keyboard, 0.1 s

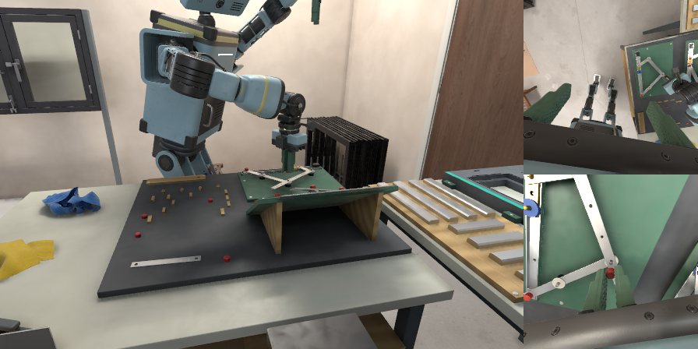R 85 352 925, 0 100 0, 67 0 -75, 13. L 198 -111 1243, 0 100 0, -22 0 -97, 110. Base. Camera 445, 0 38 93, 100 0 0

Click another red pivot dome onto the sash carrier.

R> f7 w1 x12
